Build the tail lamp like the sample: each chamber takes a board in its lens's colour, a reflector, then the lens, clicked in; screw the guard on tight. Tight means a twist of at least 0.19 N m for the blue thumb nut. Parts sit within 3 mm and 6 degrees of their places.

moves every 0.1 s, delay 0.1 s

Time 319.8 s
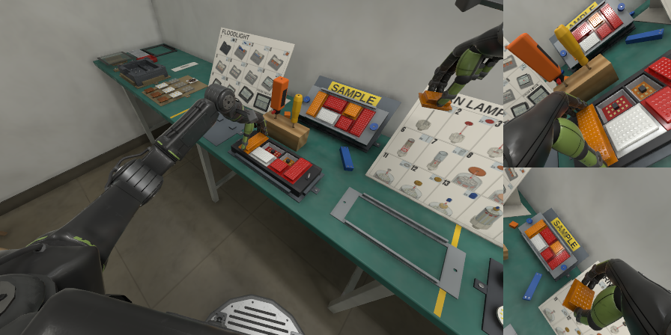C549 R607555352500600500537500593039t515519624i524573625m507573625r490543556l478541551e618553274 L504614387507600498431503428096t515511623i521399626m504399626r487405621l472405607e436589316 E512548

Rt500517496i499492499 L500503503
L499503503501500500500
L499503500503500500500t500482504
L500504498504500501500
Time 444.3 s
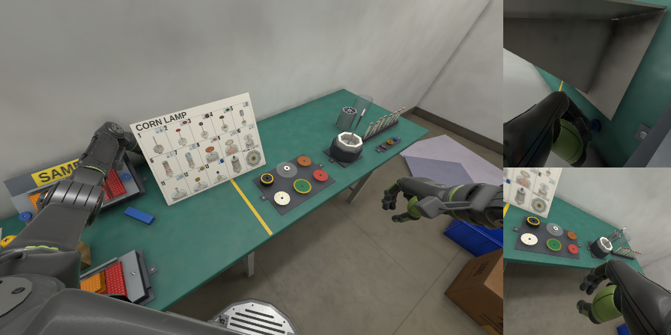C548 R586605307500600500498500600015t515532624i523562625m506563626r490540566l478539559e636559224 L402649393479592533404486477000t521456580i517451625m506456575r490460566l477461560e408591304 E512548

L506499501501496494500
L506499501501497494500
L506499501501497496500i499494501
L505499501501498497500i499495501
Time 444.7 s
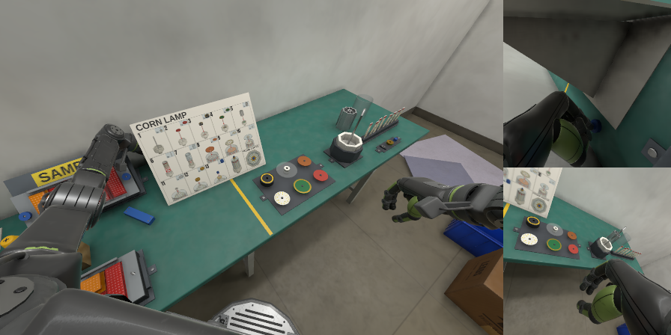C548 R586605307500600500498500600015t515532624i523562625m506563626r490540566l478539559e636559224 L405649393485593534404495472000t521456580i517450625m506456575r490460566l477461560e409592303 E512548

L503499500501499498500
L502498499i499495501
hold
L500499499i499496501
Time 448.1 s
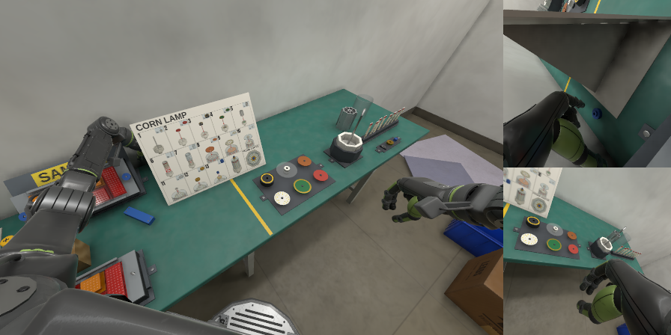C548 R586605307500600500498500600015t515532624i523562625m506563626r490540566l478539559e636559224 L401643392476592532406486470071t515511623i515394624m506456575r490460566l478461560e405591300 E512548

Lt500499500i500501500
Lt500484502i500512502
L501499499500499500500t500484501i500512501
L501499499500499499500t500487501i500515501
L502499499500499498500t500490500i500512500
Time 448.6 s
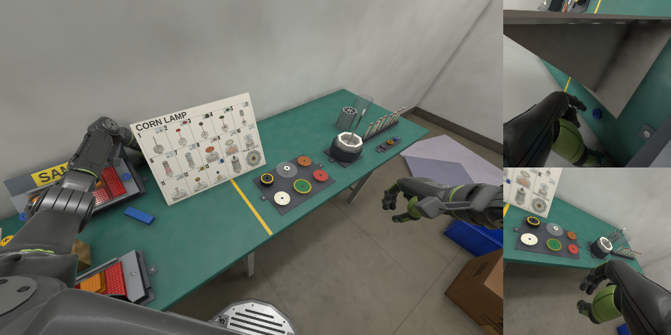C548 R586605307500600500498500600015t515532624i523562625m506563626r490540566l478539559e636559224 L401643392476592531406486469051t515497625i515406625m506456575r490460566l478461560e405592300 E512548

L502499500500498498500t500488500i500513500
L503500500500498498500t500488500i500512500
L503500500500498498500t500490500i500510500
L503500500500497497500t500498500i500504500m500500499l501500499
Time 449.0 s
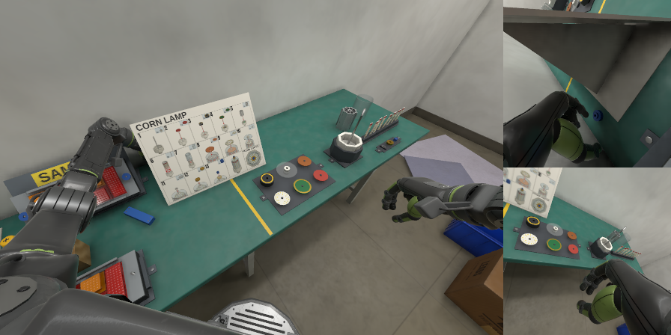C548 R586605307500600500498500600015t515532624i523562625m506563626r490540566l478539559e636559224 L402643392478593531406489467030t515484625i515423625m506456575r490460566l478461560e405592300 E512548

L503501500500497497500t500500499i500503500m500500499l501500500
L504501500500497497500t500498499i500505499
L504501500500497497500t501489498i501512498m500500498r500500498l500499498
L504501500500497496500t500497500i500503500m500500501r501500500l500499500
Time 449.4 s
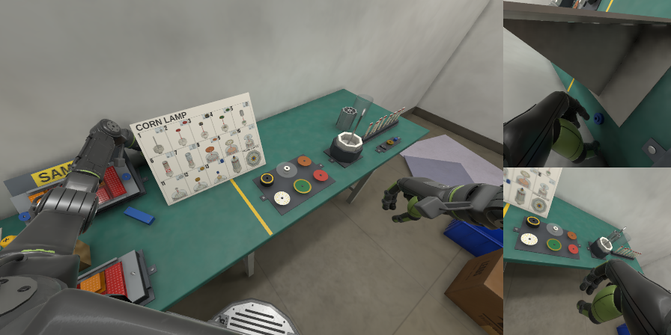C548 R586605307500600500498500600015t515532624i523562625m506563626r490540566l478539559e636559224 L403644393481594529408493463023t515481624i516429625m506457573r490460566l479461560e406593300 E512548

L504501499500497496500t500501501i499496501l500500501
L504500499500497497500r500500501
L504500500500497497500
L504500501500498497500
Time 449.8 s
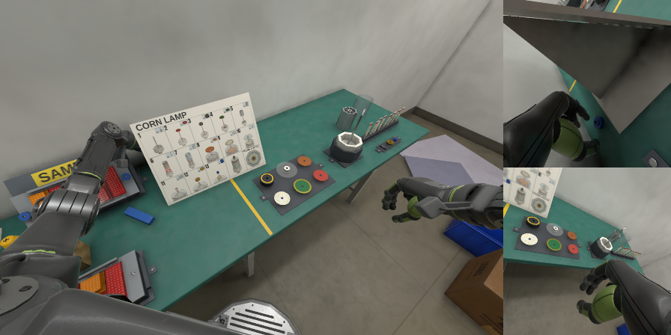C548 R586605307500600500498500600015t515532624i523562625m506563626r490540566l478539559e636559224 L405645393485595528409498458022t515479625i515427626m506457574r490460566l479461560e406594300 E512548

L504500500500498497500
L503500500500498498500
L502500499500498498500
L501499499
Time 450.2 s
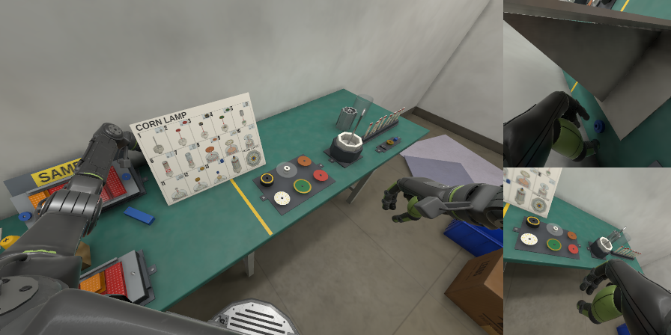C548 R586605307500600500498500600015t515532624i523562625m506563626r490540566l478539559e636559224 L407646393488595528410501456023t515479625i515427626m506457575r490460566l479461560e407594300 E512548

L501499499500499499500
hold
hold
hold
L500500500
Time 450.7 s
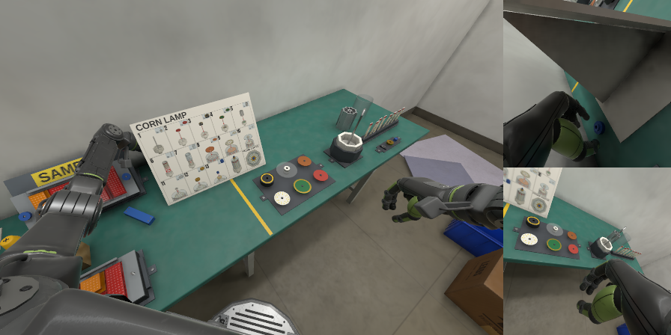C548 R586605307500600500498500600015t515532624i523562625m506563626r490540566l478539559e636559224 L407646393489595528411503454023t515479625i515427626m506457575r490460566l479461560e407595300 E512548

L501502501
L502503501
L502503501
L502504501
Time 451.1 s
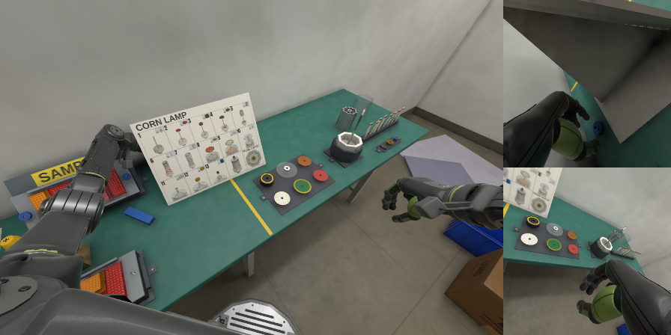C548 R586605307500600500498500600015t515532624i523562625m506563626r490540566l478539559e636559224 L407647394489595527411503455023t515479625i515427626m506457575r490460566l479461560e408594301 E512548

L502504500499500500500
L501504499
L500504499
L500504499
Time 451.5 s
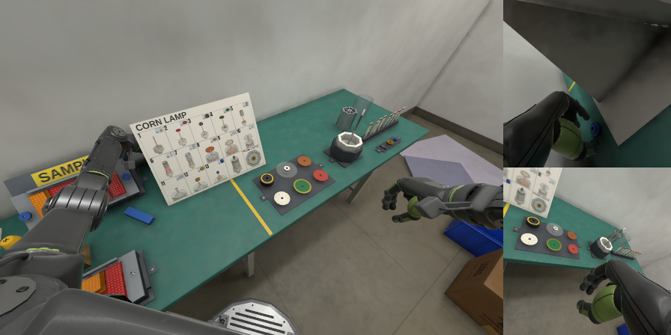C548 R586605307500600500498500600015t515532624i523562625m506563626r490540566l478539559e636559224 L408650394489596526411502455023t515479625i515427626m506457575r490460566l479461560e410594302 E512548

L500504499
L500504499
L500505499
L500499499
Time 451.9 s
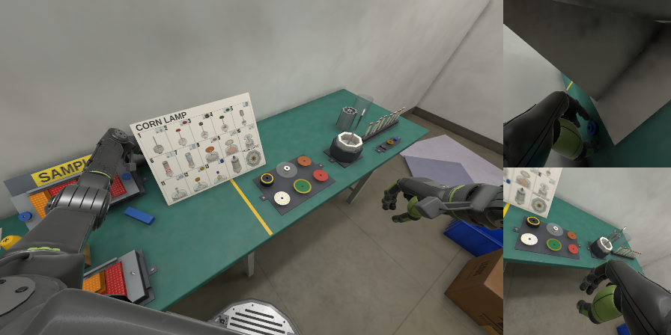C548 R586605307500600500498500600015t515532624i523562625m506563626r490540566l478539559e636559224 L408652395489596527411502454023t515480625i515427626m506457575r490460566l479461560e411594303 E512548

hold
hold
hold
hold
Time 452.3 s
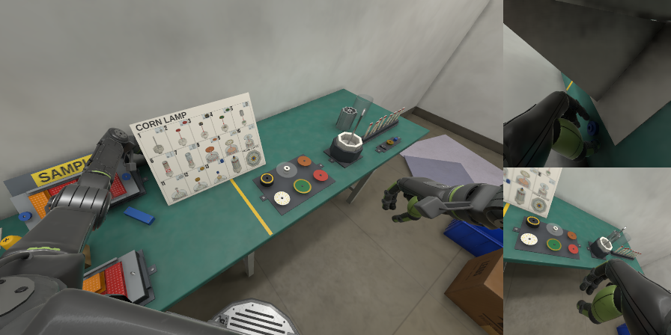C548 R586605307500600500498500600015t515532624i523562625m506563626r490540566l478539559e636559224 L408652394489596526411502454023t515480625i515427626m506457575r490460566l479461560e411594303 E512548

hold
L501499498t500500499
L501498497
L501498497
hold
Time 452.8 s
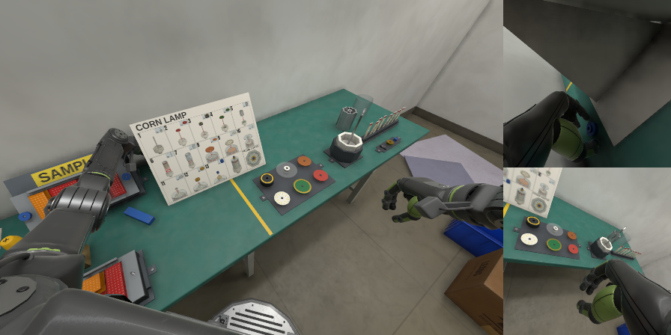C548 R586605307500600500498500600015t515532624i523562625m506563626r490540566l478539559e636559224 L408652394489596526411502454023t515479624i515427626m506457575r490460566l479461560e410594302 E512548

hold
Lt500500501
Lt500495501i500506500
L500499499t500489500i500511500
Lt500496499i500505499m500500499l500500499
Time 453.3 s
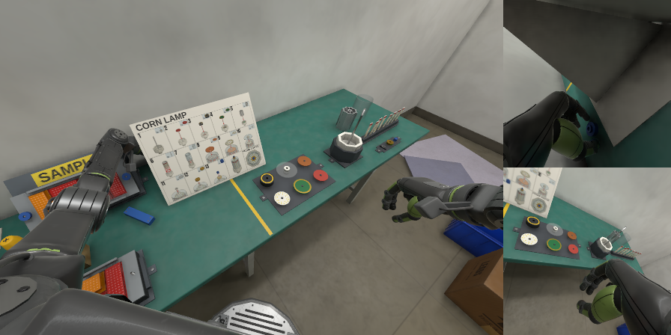C548 R586605307500600500498500600015t515532624i523562625m506563626r490540566l478539559e636559224 L408651394489596526411502454019t515477625i515430626m506457574r490460566l479461560e410595302 E512548

Lt501491498i501509498m500500498r500500498l500500498
Lt500499500i500503500m500499500r499500500l501500500
Lt501494499i501508499m500500499r500500499l501500499
Lt501489497i502513496m500500497r500500497l501500497
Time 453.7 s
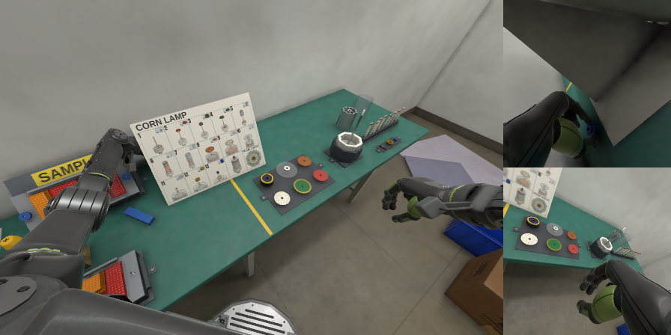C548 R586605307500600500498500600015t515532624i523562625m506563626r490540566l478539559e636559224 L408652394489596527411502454011t515472624i515436626m506456573r490460565l479461559e410595302 E512548

Lt501486496i502514495l501500497
Lt501486496m500500497r500500497l501500497
Li502513496m500500497r500500497l500500498
Lm500500497l500500498
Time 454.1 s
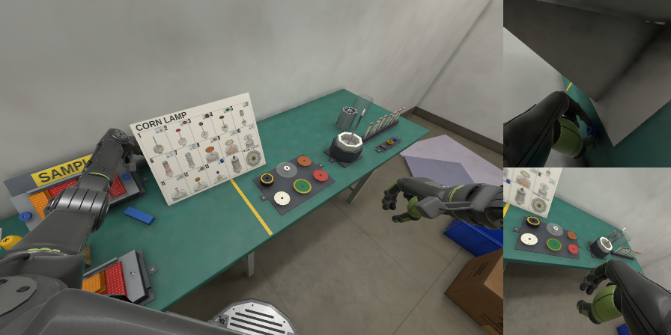C548 R586605307500600500498500600015t515532624i523562625m506563626r490540566l478539559e636559224 L408651394489596527411502455010t515471624i515438625m506456570r490460562l479461556e410595302 E512548

Lm500500497r500500497l500500498
hold
Lm500500497r500499498l500499498
hold
Lm500500497r500499498
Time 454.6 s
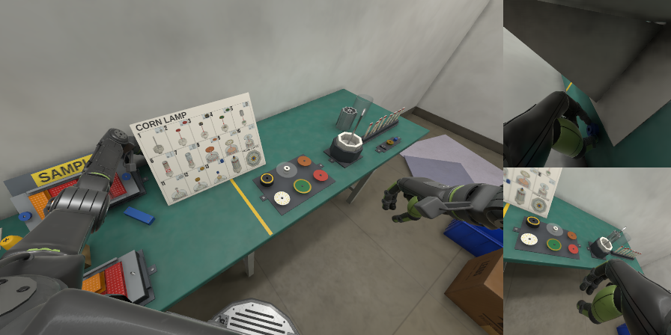C548 R586605307500600500498500600015t515532624i523562625m506563626r490540566l478539559e636559224 L408652394489596527411502455009t515471624i516438625m506456566r490460558l479460553e410595302 E512548

hold
Lm500499498r500499499l500499499
hold
hold
L500497499r499498499l500499499
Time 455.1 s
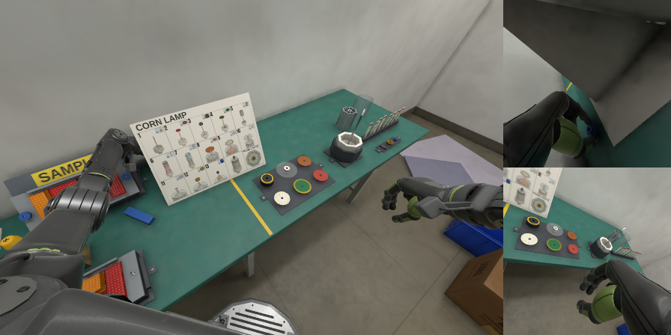C548 R586605307500600500498500600015t515532624i523562625m506563626r490540566l478539559e636559224 L408652394489596527411502455010t515471624i516438625m507455562r490459557l478459551e410595302 E512548

L500495499
L500494499
L500494498
hold
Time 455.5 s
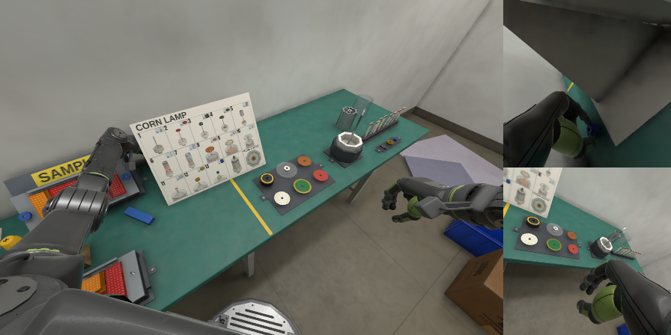C548 R586605307500600500498500600015t515532624i523562625m506563626r490540566l478539559e636559224 L408650394489596527411502455010t515471624i516438625m507455562r490457556l478458550e410595302 E512548

L499497499
L500498499
hold
hold
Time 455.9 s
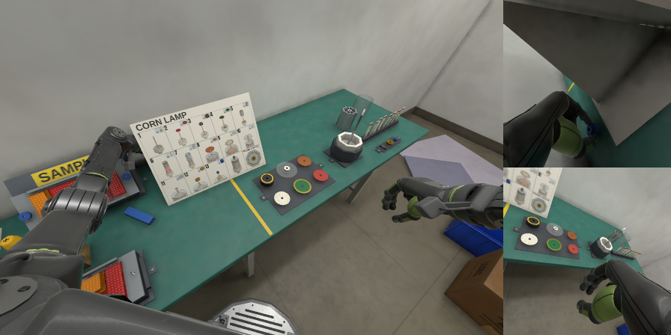C548 R586605307500600500498500600015t515532624i523562625m506563626r490540566l478539559e636559224 L408649394489596526411502455010t515471624i516438625m507455562r490457556l478458550e409595302 E512548

L499496499
L498492499
L497488497
L497486494
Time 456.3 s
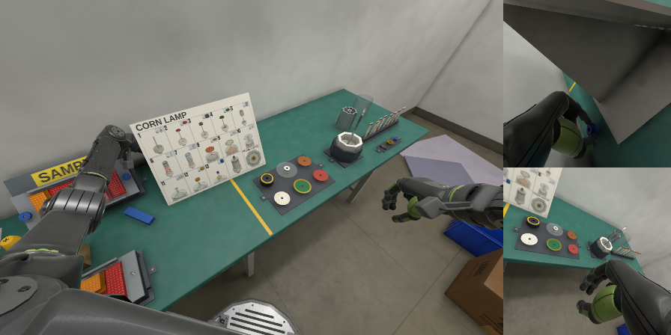C548 R586605307500600500498500600015t515532624i523562625m506563626r490540566l478539559e636559224 L407648394489596527411502455010t515471624i516438625m507455562r490457556l478458550e409594301 E512548

L495483490
L494481488
L496487491
hold
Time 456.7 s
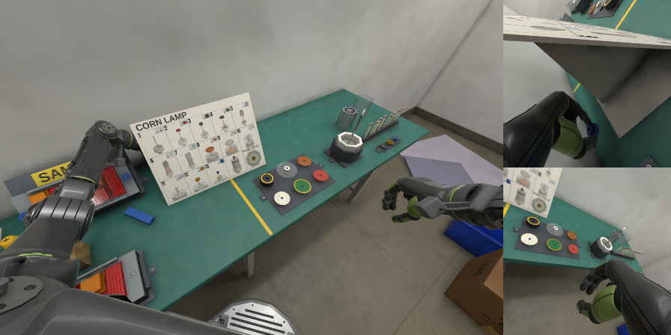C548 R586605307500600500498500600015t515532624i523562625m506563626r490540566l478539559e636559224 L405641390488596527411502454010t515471624i516438625m507455562r490457556l478458550e404595297 E512548

hold
hold
hold
hold
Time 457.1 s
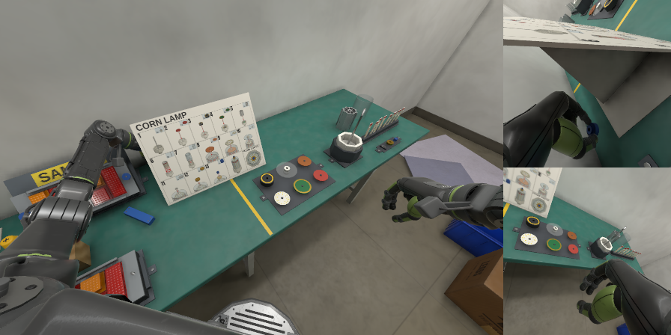C548 R586605307500600500498500600015t515532624i523562625m506563626r490540566l478539559e636559224 L405641390489596527411502455010t515471624i516438625m507455562r490457556l478458550e403595296 E512548

L495487494
L491476490
L488470489
L486469489
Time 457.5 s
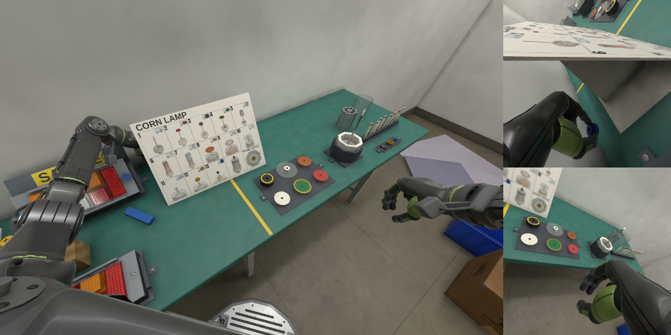C548 R586605307500600500498500600015t515532624i523562625m506563626r490540566l478539559e636559224 L403634387489596527411502455010t515471624i516438625m507455562r490457556l478458550e400594294 E512548

L483466489
L480464487
L478461484
L478463479
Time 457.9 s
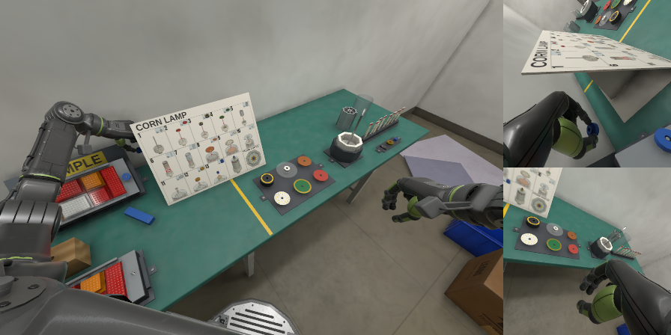C548 R586605307500600500498500600015t515532624i523562625m506563626r490540566l478539559e636559224 L395620382489596527411502454010t515471624i516438625m507455562r490457556l478458550e394589291 E512548

L480467469499499499500
L486474459
L499481454499499499500e480502460
L511486451498498499500e487510460
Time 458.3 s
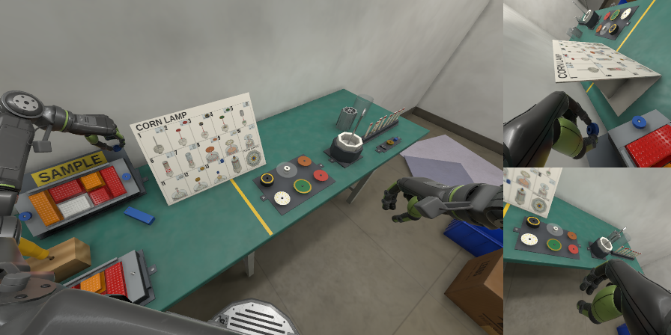C548 R586605307500600500498500600015t515532624i523562625m506563626r490540566l478539559e637559224 L388607368489596526411503454010t515471624i516438625m507455562r490457556l478458550e385584281 E512548

L519490451e495518463
L524492451498498499500
L528494453497498499500
L532494456497498500500
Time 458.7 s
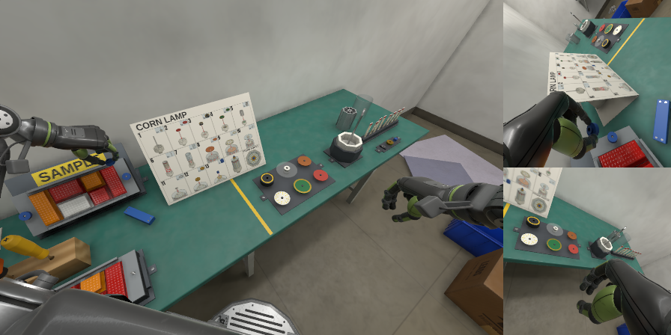C548 R586605307500600500498500600015t515532624i523562625m506563626r490540566l478539559e637559224 L397603348489596524413503451010t515471624i516438625m507455562r490457556l478458550e382591264 E512548

L539495463498498499500
L546497472498498499500
L551498482498498499500
L554499492498498499500
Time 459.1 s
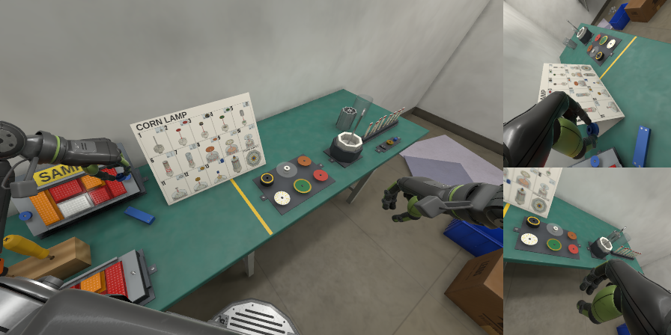C548 R586605307500600500498500600015t515532624i523562625m506563626r490540566l478539559e636559224 L415601334488597522414501449010t515471624i516438625m507455562r490457556l478458550e385599256 E512548

L555500497498499499500
L555500499498499499500
L554500500499498498500e501490527
L555500500499498498500e505492533
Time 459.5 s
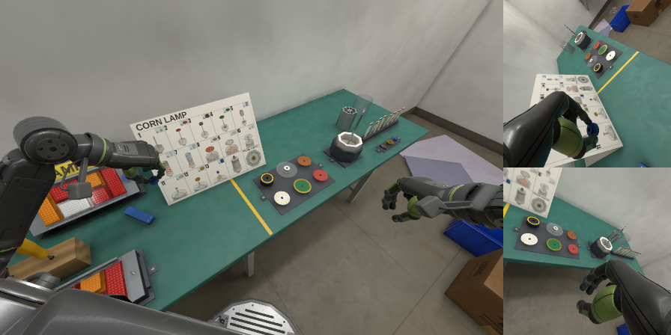C548 R586605307500600500498500600015t515532624i523562625m506563626r490540566l478539559e636559224 L438602332488598518415500447010t515471624i516438625m507455562r490457556l478458550e384596262 E512548

L556500499499499498500e512496540
L555499499499499499500e523505544
L555499500499499499500i501507498e535514546
L554499500500499498500e543516543
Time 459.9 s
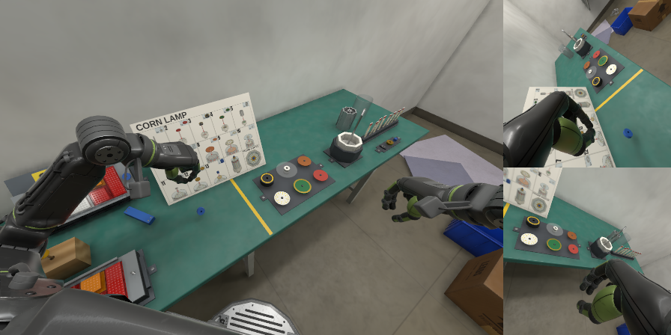C548 R586605307500600500498500600015t515532624i523562625m506563626r490540566l478539559e636559224 L462602332489598516417500445000t516461621i517448622m507455562r490457556l478458550e389595279 E512548

L542500499500499499500t499508503i498491503m500501512r500503510l501503509
L519499499t499507503i498490503m500501508r500502507l501502506
L503498499t499507503
Lm500500502r500500502l500500502
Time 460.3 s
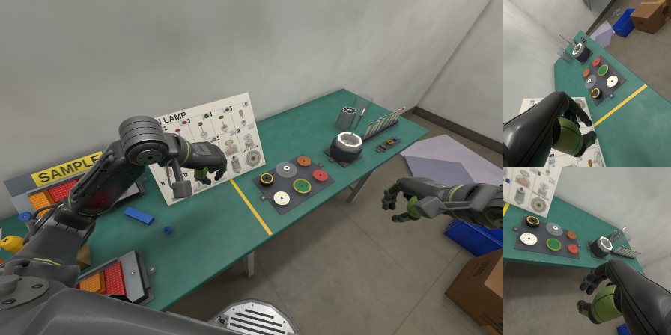C548 R586605307500600500498500600015t515532624i523562625m506563626r490540566l478539559e636559224 L475603332489598515418500443003t515467624i516440625m507456571r490459563l479460557e402599292 E512548

L498499499500500499500m500501503
Lr500500502
Lm499500502r500500502l501500501
L500499499
